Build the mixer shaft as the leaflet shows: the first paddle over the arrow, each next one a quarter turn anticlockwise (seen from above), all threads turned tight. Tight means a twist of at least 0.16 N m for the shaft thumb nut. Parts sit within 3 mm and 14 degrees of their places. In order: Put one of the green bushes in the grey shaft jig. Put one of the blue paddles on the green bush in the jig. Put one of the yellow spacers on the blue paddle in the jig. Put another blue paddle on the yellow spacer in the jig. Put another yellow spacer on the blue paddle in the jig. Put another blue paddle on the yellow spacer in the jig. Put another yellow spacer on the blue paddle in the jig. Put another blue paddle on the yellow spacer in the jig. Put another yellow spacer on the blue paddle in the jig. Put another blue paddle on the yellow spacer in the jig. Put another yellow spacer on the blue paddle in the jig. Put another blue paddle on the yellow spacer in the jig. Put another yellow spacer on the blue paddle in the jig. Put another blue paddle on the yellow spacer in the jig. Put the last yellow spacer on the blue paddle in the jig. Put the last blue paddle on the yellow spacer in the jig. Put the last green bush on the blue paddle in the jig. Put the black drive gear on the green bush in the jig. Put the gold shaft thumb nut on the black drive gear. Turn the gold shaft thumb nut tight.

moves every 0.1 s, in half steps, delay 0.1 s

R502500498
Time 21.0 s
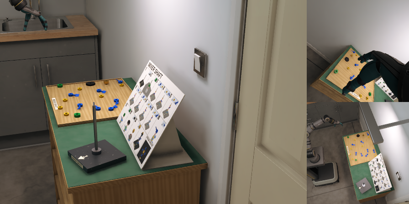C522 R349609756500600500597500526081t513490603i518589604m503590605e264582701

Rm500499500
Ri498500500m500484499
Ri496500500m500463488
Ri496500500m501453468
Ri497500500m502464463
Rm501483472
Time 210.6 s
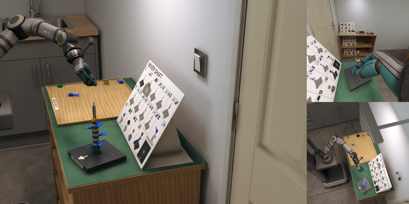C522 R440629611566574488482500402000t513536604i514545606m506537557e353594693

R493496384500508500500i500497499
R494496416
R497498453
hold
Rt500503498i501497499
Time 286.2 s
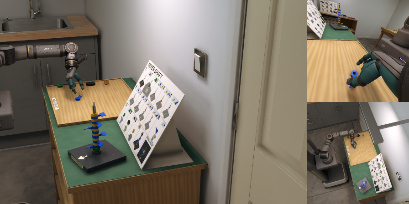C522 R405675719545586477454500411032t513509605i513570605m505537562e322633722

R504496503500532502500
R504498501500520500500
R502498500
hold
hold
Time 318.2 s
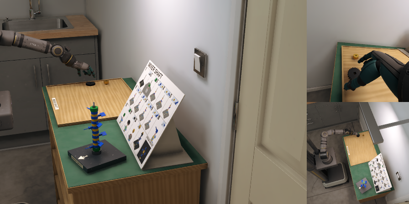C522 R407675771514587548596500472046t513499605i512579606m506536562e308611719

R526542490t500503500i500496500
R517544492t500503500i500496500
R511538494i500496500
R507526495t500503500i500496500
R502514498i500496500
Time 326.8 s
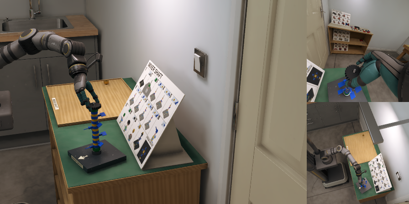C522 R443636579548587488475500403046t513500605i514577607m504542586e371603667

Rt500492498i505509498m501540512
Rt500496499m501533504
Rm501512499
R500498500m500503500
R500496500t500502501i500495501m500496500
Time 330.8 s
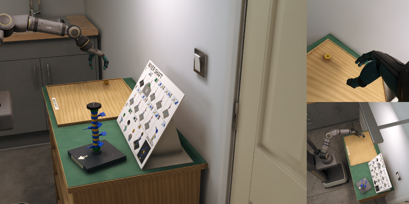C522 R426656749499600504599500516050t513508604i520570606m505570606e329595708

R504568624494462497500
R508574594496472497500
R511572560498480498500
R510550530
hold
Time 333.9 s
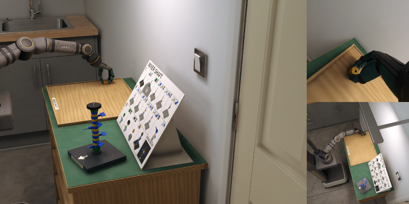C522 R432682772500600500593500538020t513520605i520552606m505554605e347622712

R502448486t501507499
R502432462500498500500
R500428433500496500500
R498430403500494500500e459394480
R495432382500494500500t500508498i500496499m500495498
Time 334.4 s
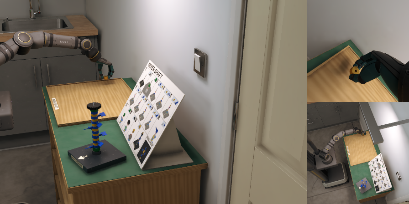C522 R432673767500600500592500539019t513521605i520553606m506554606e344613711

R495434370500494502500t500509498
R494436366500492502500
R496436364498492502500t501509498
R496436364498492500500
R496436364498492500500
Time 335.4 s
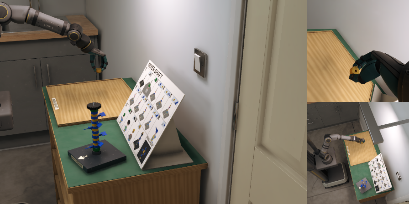C522 R430647716500600500588500548019t513522605i521553606m506553606e335577685

R496440362500490500500
R496444362500488502500
R497448360500486502500
R497454358498486502500
R497460356498484500500
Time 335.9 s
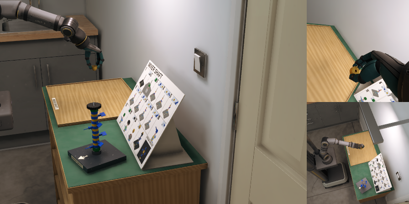C522 R429635688500600500584500554019t513522605i521553606m506553606e333571671

R497464356500482500500
R497470356500478500500
R497474354500476500500
R497480354500474500500e562524479
R498486352500474500500
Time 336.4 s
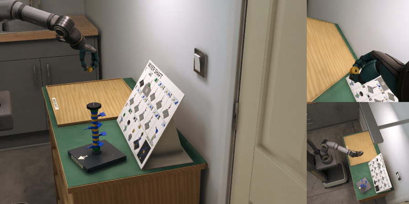C522 R429628660500600500576500565019t513522605i521553606m506553606e337571664

R498490352500472500500
R496494352500472500500
R496494354500470500500
R495496358500472500500
R496498376500474500500
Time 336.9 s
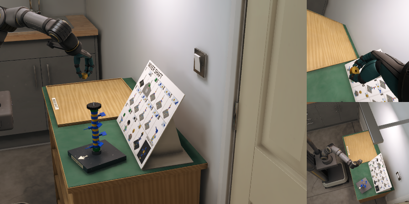C522 R428626630500600500562500578019t513522605i521553606m506553606e352579655

R495498398500480500500
R498500435
R499498467500494500500t502509498i499496498m499495498
hold
hold
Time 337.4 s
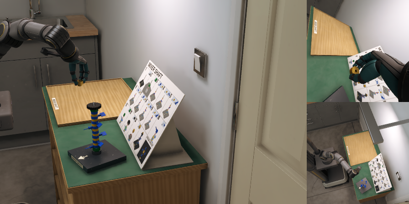C522 R427626611500600500552500586019t513522605i520552606m506553606e360589640

hold
hold
hold
hold
R501500504
hold
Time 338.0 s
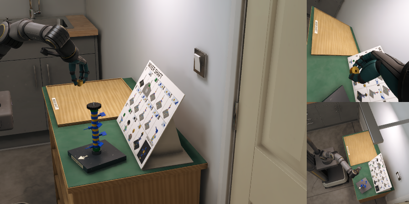C522 R427626611500600500551500586019t514522605i520553605m505553605e360590639

hold
hold
Rt500509498i499496499
hold
hold
B501496500
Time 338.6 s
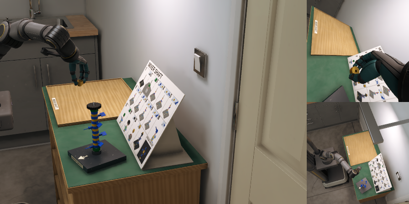C522 R427626611500600500551500586019t514522605i520553605m505553605e360589640

B504486500
B508471500
B512457499
B514447499
Rt499506498i500497499m500497499 B515443499
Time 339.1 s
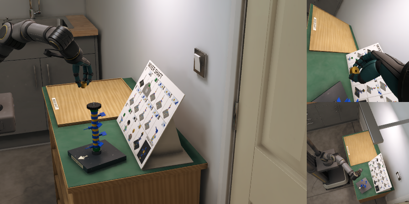C522 R433625603500600500552500586019t514522605i520553605m505553605e366589631

B515444500
B514449500
Rt500507499 B511459500
B507474499
B503489500
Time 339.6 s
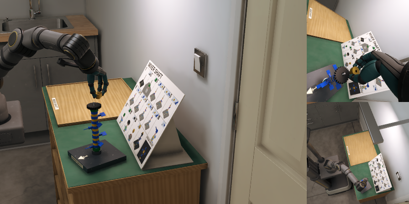C522 R449626579500600500552500586019t513521604i520552605m505553606e381589608

hold
hold
hold
hold
hold
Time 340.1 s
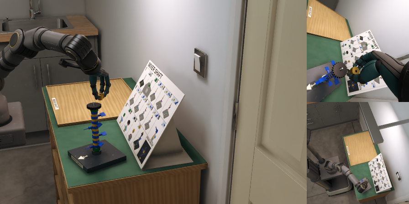C522 R450626577500600500552500586019t513521605i520552605m505553606e383589606

hold
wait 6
Re507506505
hold
Re513510510
hold
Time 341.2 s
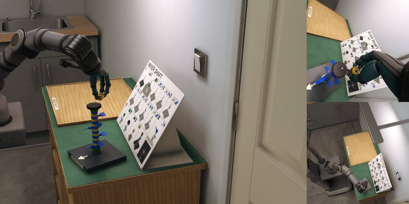C522 R450626577500600500552500586019t513521605i520552605m505553606e384590606

hold
hold
hold
hold
R487504508
R473508516498500498500
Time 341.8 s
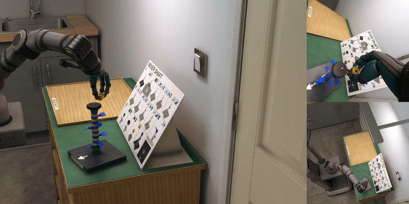C522 R450626577500600500552500586019t513521605i520552605m505553606e385591607

R463510521
R463510521498500498500
R474510514t501508498m500496498
R487508508i499497500m500496499
R495508503t501507499
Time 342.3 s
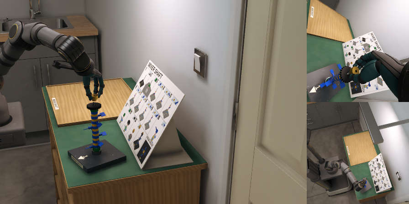C522 R444628580502600499552500586019t513521605i520552605m505553605e380584614

R500508500
R500510500
R500512500
R500512500
R500510500
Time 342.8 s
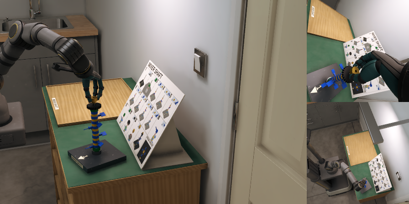C522 R444630580502600499552500586019t513521605i520553606m505553606e380584614

R500508500
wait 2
Rt501509498
Ri499497499
Rt501510497m500496498
R500502500500508502500
R500502498502522502500t501509498
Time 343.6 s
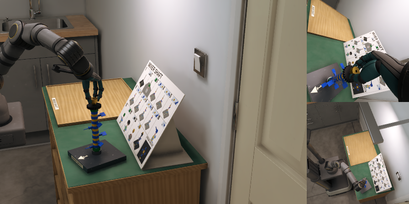C522 R444631580502600499552500586018t513522605i519552605m505553605e380584615

R500500498502550502500
R500500498502584502500e454460552
R500500498502612502500
R500500500500626500500t501507499
R500502498500630500500t501506499i500497499m500496499e422458577
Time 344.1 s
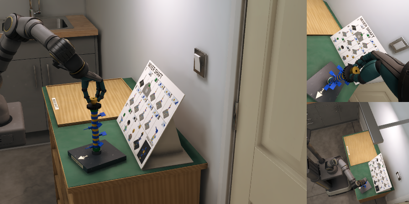C522 R444631580500600500585500553019t513522604i520553605m505554605e374579621

R498502498500632500500t501507499
R498504498500632500500t501508498i500496499m500495499e472506607
R498502498500632500500m500494498
R498500500498632500500
R500498500498632500500i498494498e565610635
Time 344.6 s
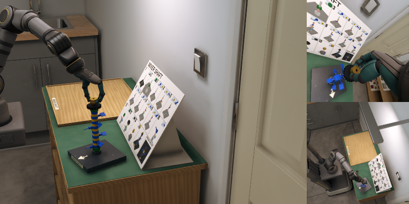C522 R444631580499600501594501465018t513523604i521553606m506555606e364575639

R500498500496632499500
R500498500498632502500
R498500500498632502500
R498500500498634502500e588612495
R498500502498634502500
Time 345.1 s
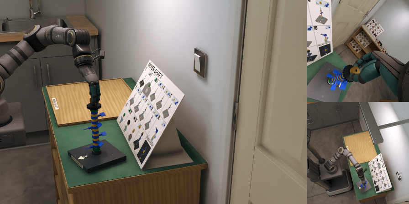C522 R444631580500600501530501405018t513523604i520553605m506555606e379598659

R498500502498634502500
R498500502500626502500
R498500502500610502500
R496500501500582502500
hold
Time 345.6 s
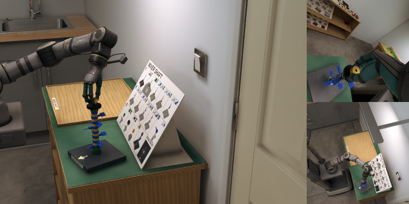C522 R444631580500600500447500415018t514523604i520553605m506555606e393610647

hold
R498500502502506500500
hold
hold
R499498504500484500500t499506499i500496499m500496499e495506519
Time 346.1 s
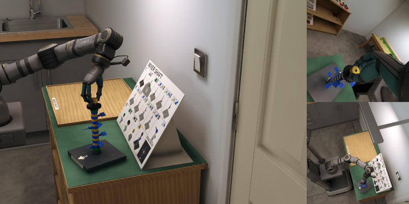C522 R444631580500600500435500424018t514522604i520553605m506554606e396611640

R499498504500464500500t500502500i500499500m500499500
R499496504502428498500t500499500i500501500m500501500
R500498502502396500500i499501500m500501500e448480595
R500498502500372500500t499498500i499501500m500502500
R500500502498362500500t499497500i500501500m500502500e421444581
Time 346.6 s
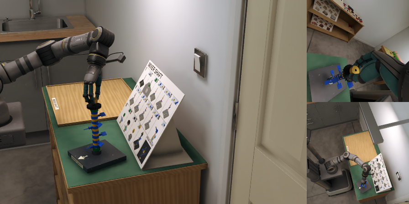C522 R444631580500600501469501405022t515521605i520556606m506556606e392610649

R500500500498360500500t499495500i500505499m500506499
R500502500498358500500t499497500i500505499m500506499
R498502498498360500500m500504499e409374474
R498504498498360500500t499500500i500501500m500501500
R500504498498362500500
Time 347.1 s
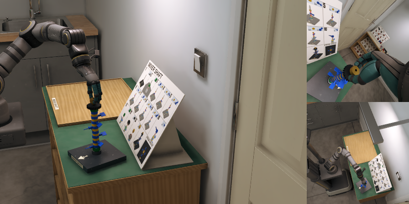C522 R444631580500600501561501421032t514517605i520562605m506562605e375593658

R500504500500362500500e430392360
R500500500500362498500
R502494500501360496500e495466372
R502490500499360496500
R502492498499360496500
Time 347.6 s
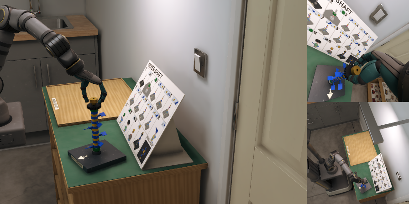C522 R444631580499600500600501504031t513517605i520561605m506562606e364573633

R500496498500360498500
R500502498502362500500e591566416
R498504498504378501500
R498504500504398501500
R498504500504434501500
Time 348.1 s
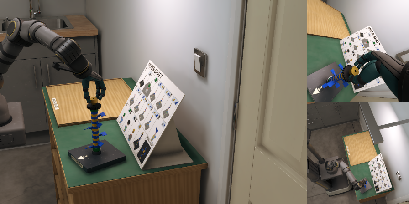C522 R444630580500600499557501582031t513517605i520561605m506562606e378582616

R498502500
hold
hold
hold
R500500500500502500500t499503500i500498500m500496500
R500500500498506500500t499505500i500495500m500494500
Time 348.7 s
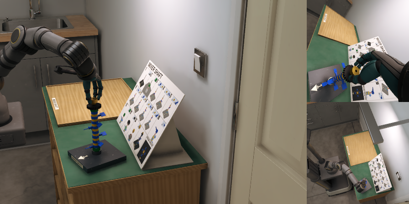C522 R444631580500600501538500593031t513517605i520561605m506562606e383587610

R500498500498508500500t500505500
R500498500500510500500t500505500i500495500m500494500
R500498500500508500500t500499500i500495500m500494500
R502500500500510500500t500499500i500495500m500499499
R500500500500520500500i500497500
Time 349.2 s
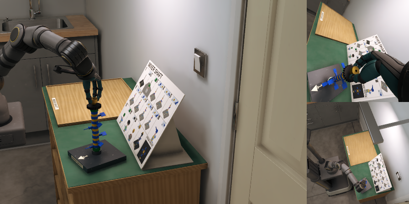C522 R444631580500600500542500591022t512520605i520554605m506555606e382586611

R500500500500538500500t501507499i500500499m499496499
R500500500500570500500t501511498i499497499m499494499e463460547
R500500500500600500500t501508498i499498499
R500498500500622500500t501507498i499497499
R500498500500632500500t500508498m500495498e412444576
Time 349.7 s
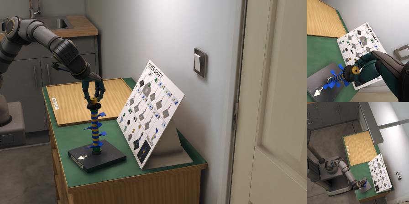C522 R444631580500600500575500566019t513522605i520553605m505554606e377581618

R500500500500634500500
R500502500500636500500t501509498i500497499m500494497e437478586
R498502498500636500500t501510498i500496499m500493497
R498500498498636500500t502510498m500492497e515544634
R500496498498636500500i499495499
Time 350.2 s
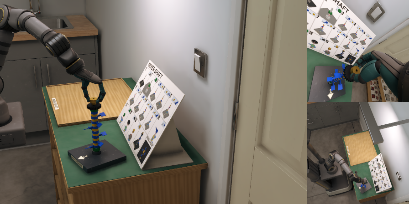C522 R444631580499600501598501479018t512524604i520554605m506555605e363573634

R500496500496636499500m499491497
R500496500496636499500
R500498500496636499500e593640570
R500498500498636502500
R498500500498636502500
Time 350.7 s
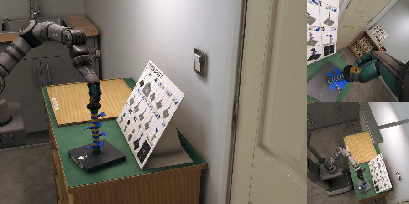C522 R444631580500600501541501409018t513524604i520554605m505555606e375593658

R498500500498638502500t499508498m500492497
R498500500498636502500t499509497e581562417
R498500500498622500500
R496498501500600500500m499491496
R496498501500564500500
